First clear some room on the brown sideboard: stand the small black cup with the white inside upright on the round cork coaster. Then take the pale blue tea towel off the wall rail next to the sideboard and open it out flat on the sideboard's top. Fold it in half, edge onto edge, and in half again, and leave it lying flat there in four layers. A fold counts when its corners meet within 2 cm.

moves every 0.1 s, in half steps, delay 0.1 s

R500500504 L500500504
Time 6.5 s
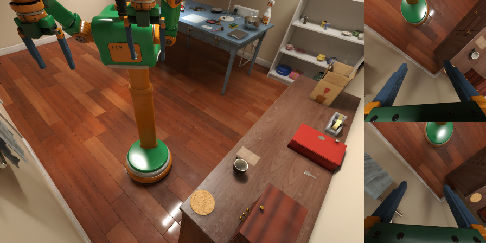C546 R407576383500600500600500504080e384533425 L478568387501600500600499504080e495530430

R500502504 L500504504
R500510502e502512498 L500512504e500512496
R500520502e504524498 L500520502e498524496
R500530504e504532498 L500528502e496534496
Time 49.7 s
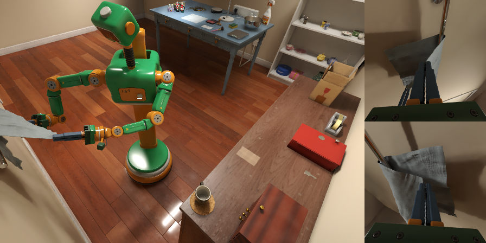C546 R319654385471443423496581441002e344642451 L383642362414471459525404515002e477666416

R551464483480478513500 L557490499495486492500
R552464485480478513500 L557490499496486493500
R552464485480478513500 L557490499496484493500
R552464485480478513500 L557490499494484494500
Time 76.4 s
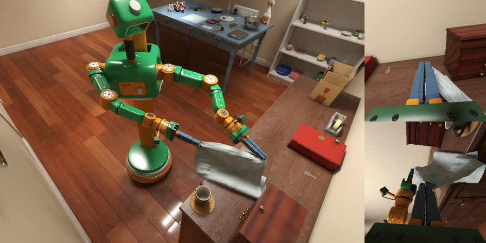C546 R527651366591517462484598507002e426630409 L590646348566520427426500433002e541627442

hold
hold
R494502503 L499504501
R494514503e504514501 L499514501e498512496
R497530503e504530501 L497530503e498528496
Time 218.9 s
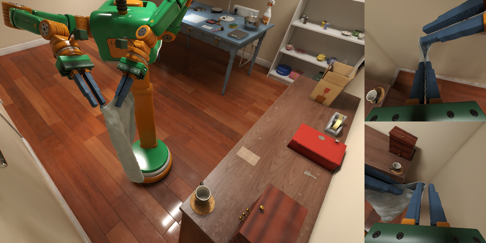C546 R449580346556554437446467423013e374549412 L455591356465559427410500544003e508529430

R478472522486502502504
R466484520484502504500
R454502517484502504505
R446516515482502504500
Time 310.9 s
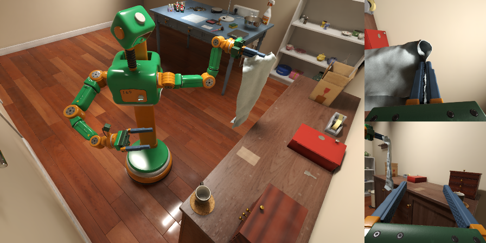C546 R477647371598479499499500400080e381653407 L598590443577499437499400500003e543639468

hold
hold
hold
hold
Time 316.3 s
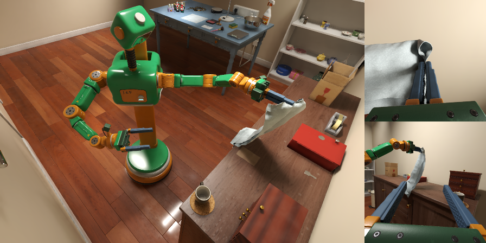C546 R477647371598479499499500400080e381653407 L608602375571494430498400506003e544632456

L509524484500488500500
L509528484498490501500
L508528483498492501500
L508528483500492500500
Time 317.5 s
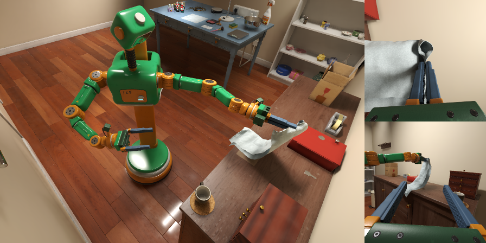C546 R477647371598479499499500400080e381653407 L615620363583494444497400507003e542633442

L501520494500498500500
L499514496
L500508500500498500500
hold
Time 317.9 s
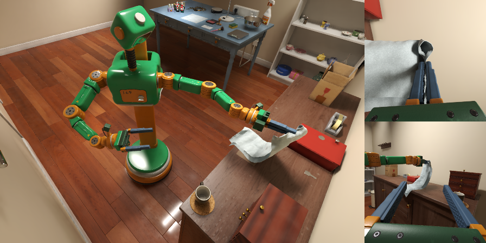C546 R477647371598479499499500400080e381653407 L615624361583494445497400507003e541634440

hold
L497498502
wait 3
L497494502
L496490501
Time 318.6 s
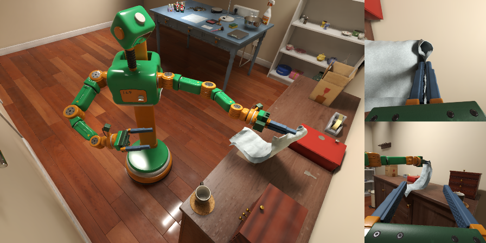C546 R477647371598479499499500400080e381653407 L616625361584494446497400507003e540634439

L497486499
L497482499497502499500
L496478498496502498500
L497476495
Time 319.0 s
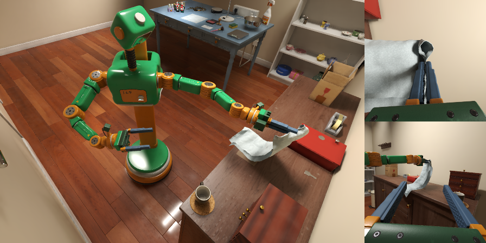C546 R477647371598479499499500400080e381653407 L616622361583494445497400507003e540633438

L498474497496500498500
L496474498496502498500
L496478498
L498480497
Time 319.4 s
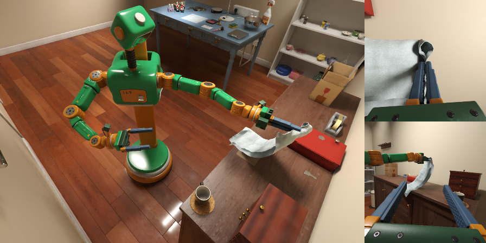C546 R477647371598479499499500400080e381653407 L616617359583492444496401509003e539632435

L497486495499500498500
L498494497
L498504497
L499512498
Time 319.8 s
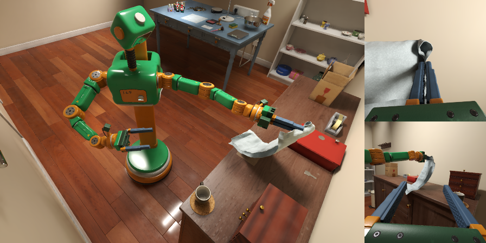C546 R477647371598479499499500400080e381653407 L616615358583491444495401509003e537630432

L497520499501500502500
L497526502
L495528503503500501500
L495528503
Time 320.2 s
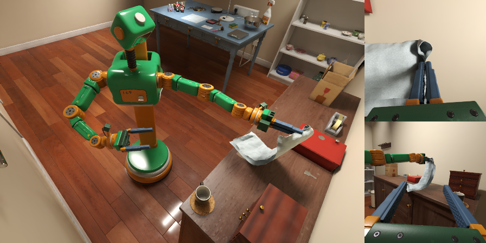C546 R477647371598479499499500400080e381653407 L616619356583492444496400509003e536632431

L497528502503500501500
L497524502
L495516503501500502500
L495510503
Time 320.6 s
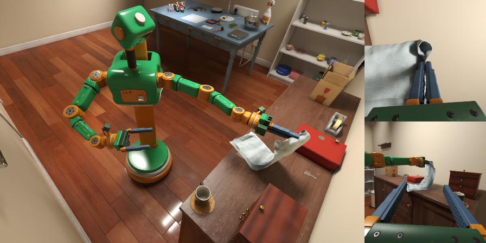C546 R477647371598479499499500400080e381653407 L616625356583493444496400507003e537634432

hold
hold
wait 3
L496498505
hold
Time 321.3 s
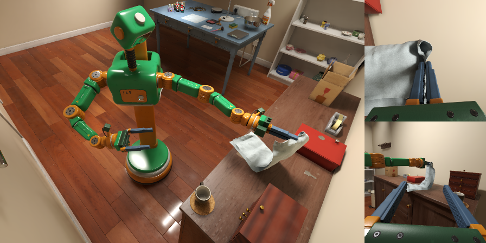C546 R477647371598479499499500400080e381653407 L616627356583493444497400507003e537635432

hold
hold
L493498507
L488500511503500501500
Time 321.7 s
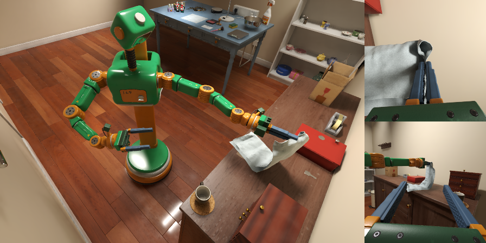C546 R477647371598479499499500400080e381653407 L616627356583493444497400507003e537635432

L483504514
L478506517501502502500
L474508522503502501500
L472510523503500501500
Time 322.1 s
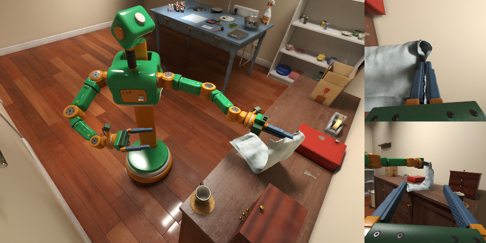C546 R477647371598479499499500400080e381653407 L613628359582495444497400505003e540636438

L473512525504500502500
L476512528504500502500
L477512534504500502500
L478514536507500503500
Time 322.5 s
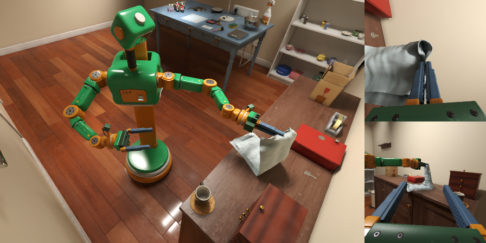C546 R477647371598479499499500400080e381653407 L607631365583497444498400502003e543636447

L479514538507500503500
L480514539506500501500
L482516538506500501500
L483520535507500503500
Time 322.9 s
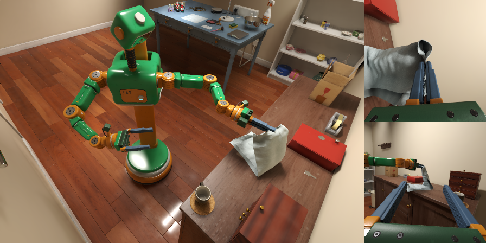C546 R477647371598479499499500400080e381653407 L603635373582501443499400497003e544636457

L483524533508500504500
Re502498499 L485528532507500503500e499506527
L487530530507500503500
L486530529508500504500
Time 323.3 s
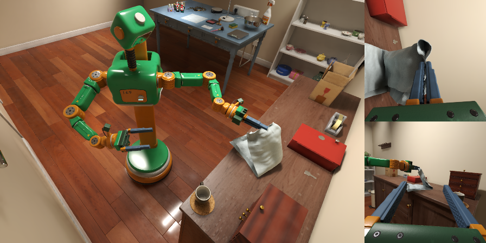C546 R477647371598479499499500400080e381653407 L600641380582505443501400493003e544636465

L486530529508500504500
L488526525507500503500
L491518518
L493510512503500501500
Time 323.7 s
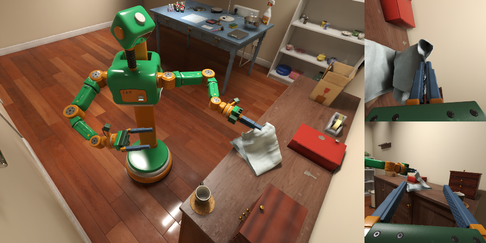C546 R477647371598479499499500400080e381653407 L597647386582510444504401487003e543636470

hold
L497500502
hold
hold
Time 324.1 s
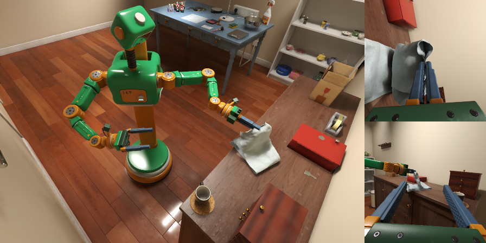C546 R477647371598479499499500400080e381653407 L597648387582511444504401487003e543636471

hold
hold
L498500501
L500500500
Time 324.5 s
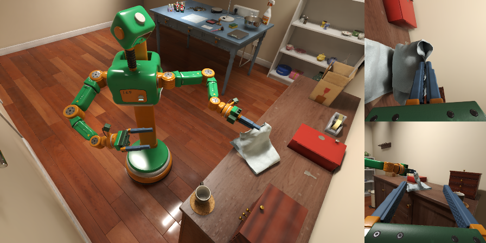C546 R477647371598479499499500400080e381653407 L597648387582511444504401487003e543636471

hold
hold
hold
L496502505
L496508508
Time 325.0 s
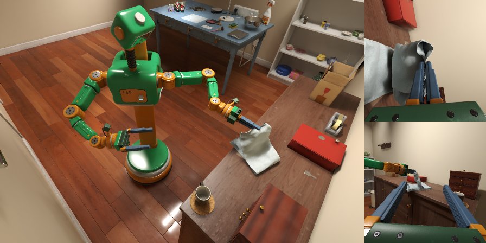C546 R477647371598479499499500400080e381653407 L597648386582511444504401487003e543636471

L493514512
L489520517500498500500
L490526521
L490530521
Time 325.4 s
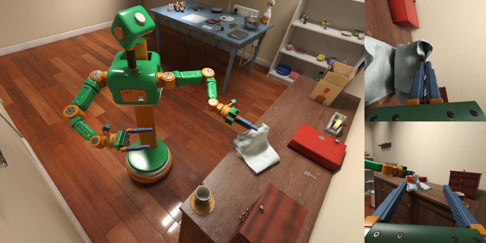C546 R477647371598479499499500400080e381653407 L595652389582510444504401487003e543636473

L490530521
L490530521
L489530519
L489528517
